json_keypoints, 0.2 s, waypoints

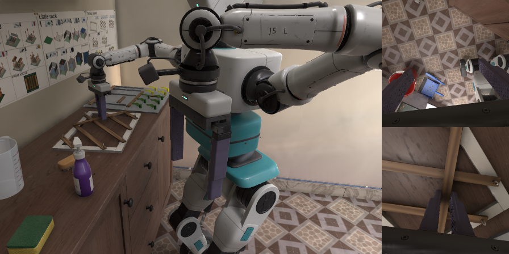R 358 -501 30, 0 0 -100, 24 -97 0, 17. L 364 347 238, 0 0 -100, 0 -100 0, 128. Base. Camera 592 710 529, -47 -78 -42, -87 50 4
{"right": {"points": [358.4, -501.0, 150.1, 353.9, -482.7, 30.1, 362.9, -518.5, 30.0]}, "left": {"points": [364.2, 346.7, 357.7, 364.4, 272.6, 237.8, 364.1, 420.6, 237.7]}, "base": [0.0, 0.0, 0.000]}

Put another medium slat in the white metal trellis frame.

{"right": {"points": [358.2, -501.0, 146.1, 355.9, -490.9, 26.1, 360.9, -510.3, 26.0]}, "left": {"points": [363.4, 346.6, 357.6, 363.6, 272.5, 237.7, 363.3, 420.5, 237.6]}, "base": [0.0, 0.0, -0.001]}
